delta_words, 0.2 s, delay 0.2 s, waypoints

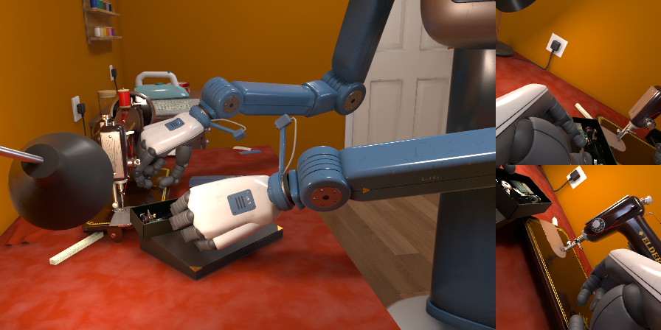R -238 358 1034, -37 92 13, -76 -21 -62, 7, tips 24 46 154, 25 87 156, 9 62 105, -14 58 93, -31 57 83. L -122 321 791, -54 45 72, 80 -1 61, 0, tips 21 -51 177, 22 -82 178, 9 -62 105, -14 -57 94, -30 -55 85. Camera 402, -1 28 96, 100 2 0

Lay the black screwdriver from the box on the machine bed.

R right 5 up 15 ccw 1 open 1t500499500i500500500m500500500r500500500l500499501 L down 2 away 1 tipaway 0 open 3t499501500i499498501m500500499r500500499l500499500
